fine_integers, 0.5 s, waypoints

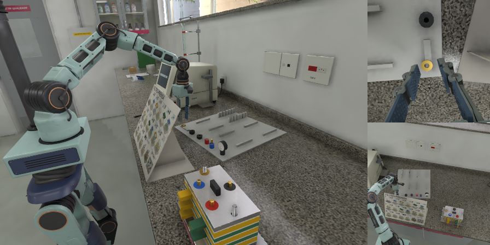R 566 191 78, -4 2 -100, -92 -40 3, 38. Base. Camera 268 -787 498, 27 87 -41, 95 -32 -7
56640,19082,7836,26203,-17229,-652,3837,0,0,0

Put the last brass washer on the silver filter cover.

56741,20376,6424,26064,-17479,-227,3837,3,-5,0
